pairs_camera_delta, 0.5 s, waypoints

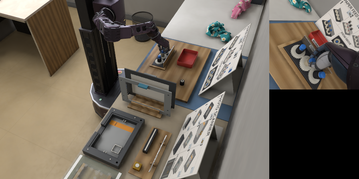R 181 -247 1640, -2 66 75, 99 13 -9, 12, tips 12 27 105, 20 50 105, 4 53 106, -8 34 50, -18 33 45. Base. Camera 1130, -6 -67 -74

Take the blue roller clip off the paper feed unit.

position x=+1 y=+2 z=+1 rotation rx=+1.4 ry=-6.2 rz=+6.1 grip=-12 thumb thumb_x=+3 thumb_y=+22 thumb_z=-9 index index_x=-1 index_y=-8 index_z=-3 middle middle_x=+0 middle_y=-12 middle_z=-5 ring ring_x=+0 ring_y=+1 ring_z=-2 little little_x=+0 little_y=+1 little_z=-1 | base forward=+0 left=+0 turn_left=+0.0
